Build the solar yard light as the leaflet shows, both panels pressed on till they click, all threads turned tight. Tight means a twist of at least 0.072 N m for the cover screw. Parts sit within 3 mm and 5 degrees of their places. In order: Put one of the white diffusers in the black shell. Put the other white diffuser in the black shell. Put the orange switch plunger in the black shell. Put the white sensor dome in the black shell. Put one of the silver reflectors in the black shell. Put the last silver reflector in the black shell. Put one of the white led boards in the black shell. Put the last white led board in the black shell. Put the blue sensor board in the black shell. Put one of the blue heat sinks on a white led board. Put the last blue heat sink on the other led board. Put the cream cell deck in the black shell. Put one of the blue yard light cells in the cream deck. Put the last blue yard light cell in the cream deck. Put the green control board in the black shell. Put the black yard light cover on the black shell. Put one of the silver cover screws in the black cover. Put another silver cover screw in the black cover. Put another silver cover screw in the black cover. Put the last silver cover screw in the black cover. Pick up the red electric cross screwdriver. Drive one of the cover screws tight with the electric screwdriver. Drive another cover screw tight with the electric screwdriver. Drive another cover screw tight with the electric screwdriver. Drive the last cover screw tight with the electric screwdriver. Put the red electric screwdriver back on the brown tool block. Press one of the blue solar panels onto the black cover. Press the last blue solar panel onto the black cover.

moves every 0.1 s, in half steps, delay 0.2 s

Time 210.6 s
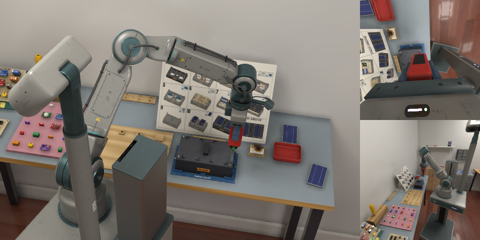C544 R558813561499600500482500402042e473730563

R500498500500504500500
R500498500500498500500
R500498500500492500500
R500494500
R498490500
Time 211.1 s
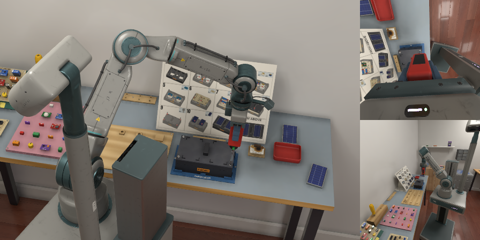C544 R558813561499600500485500401042e473729563

R488484502500500498500
R470482505
R438486510
R412494515500502500500
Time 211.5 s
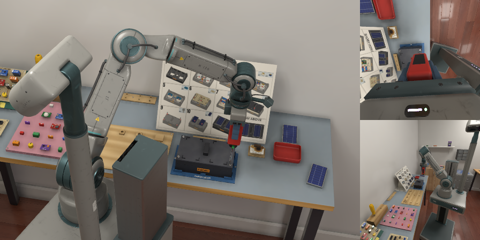C544 R555810562500600500485500401042e470727562

R395498518498504500500
R391498520498504500500e407466485
R393498520500504502500e411470479
R399498520
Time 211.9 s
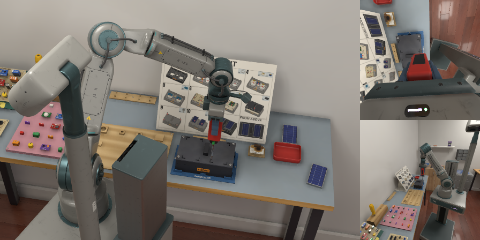C544 R535810565501600500483500401042e452719559

R414498515500502502500
R432498510
R454500508500502500500
R472500505
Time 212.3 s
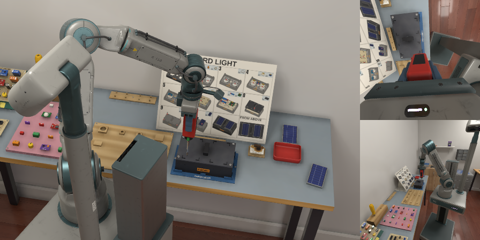C544 R517810568500600500482500402042e438714553

R488498502
hold
hold
R500500500
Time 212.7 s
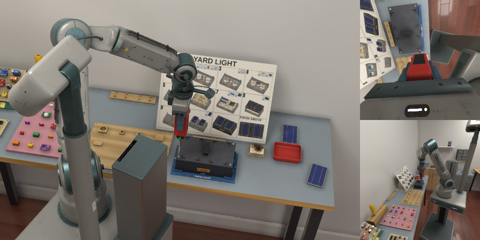C544 R513810569500600500481500402042e435714551

R498504500
R496506502
R498508502
R498510500
